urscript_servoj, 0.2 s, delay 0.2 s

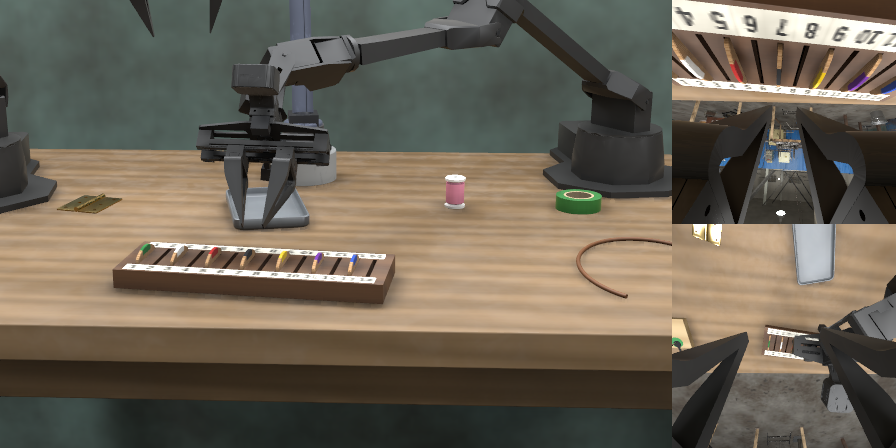R joints 50 6 74 2 98 51, 306 -162 1070, -1 6 -100, 1 100 6, 66. L joints 63 56 39 -40 59 63, 463 -83 877, 70 -17 -70, 23 97 0, 22. Camera 1660 -96 1223, -95 8 -29, 9 100 0
servoj([0.8752, 0.1074, 1.2856, 0.0418, 1.7106, 0.8953]) # right
rq_move(0) # right
servoj([1.1053, 0.9796, 0.6782, -0.6960, 1.0242, 1.1079]) # left
rq_move(169) # left

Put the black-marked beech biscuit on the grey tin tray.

servoj([1.1102, 1.0162, 0.6868, -0.6972, 0.9895, 1.1167]) # left
